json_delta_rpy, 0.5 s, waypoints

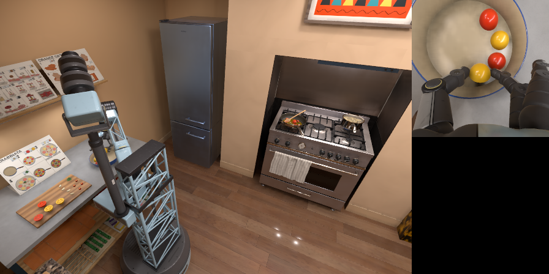R 728 -249 52, -16 39 -91, 83 55 9, 44, tips 0 -36 176, 30 114 166, 0 32 178, -30 111 167. Base. Camera -882 619 1288, 41 -71 -57, -87 -50 0

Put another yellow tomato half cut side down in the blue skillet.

{"arm": {"position": {"x": 3.1, "y": -5.9, "z": -19.4}, "rotation": {"roll": -0.3, "pitch": -0.2, "yaw": 0.1}, "grip": 0.19, "thumb": {"thumb_x": 0.0, "thumb_y": 3.2, "thumb_z": -0.6}, "index": {"index_x": 0.0, "index_y": -0.1, "index_z": 0.1}, "middle": {"middle_x": 0.0, "middle_y": -3.0, "middle_z": -1.0}, "ring": {"ring_x": 0.0, "ring_y": -0.3, "ring_z": 0.2}}}
